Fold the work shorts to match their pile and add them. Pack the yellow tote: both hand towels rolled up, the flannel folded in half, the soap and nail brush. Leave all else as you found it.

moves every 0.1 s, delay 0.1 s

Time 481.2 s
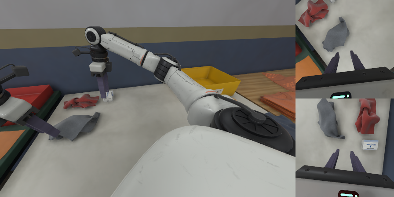C535 R444581370491600499494500600046e517540351 L414583314507596526596501471046e413518222 E443536

R473512490500494501500 L503515521501499499500
R486506495 L501508510501499499506
R497501499501499501500 L500501502
hold
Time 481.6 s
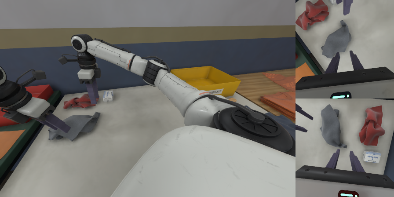C535 R432586365491600498486501599042e508541347 L416589323508596526596499473042e419524230 E443536

R500499500500500500500
R499500500
R500500500e501496501
hold
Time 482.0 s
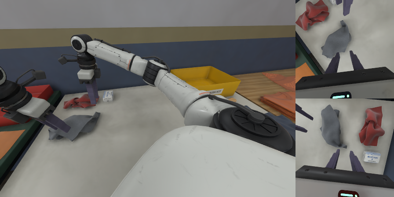C535 R432586366490600498485500599042e508541348 L416589323508596527596500473042e419524230 E443536

hold
hold
R499502500500492500500 L500502501500501500500
R499504500501485499500 L500504502
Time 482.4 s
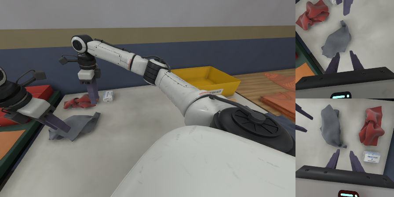C535 R433587366490600499485500599042e509541348 L416589323508596527596500473042e418524230 E443536

R499505499501482499500 L499505502500501500500
R499505499501482499504 L499505501
R498505500501482499500 L500505501501501500500
R498505500501482499500 L500505502501502500500
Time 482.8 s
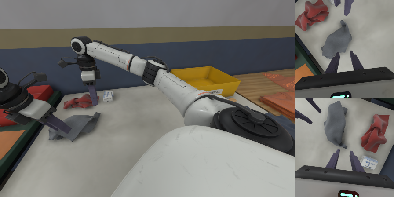C535 R432588365492600497461499592042e507541347 L415591323508596527596500472042e419526231 E443536

R498504500501482500500 L499504502
R499504500501483500504 L500504502500501500500
R499505500502483499497 L500505501500501500500
R499505500502482499500 L500505501501501500500
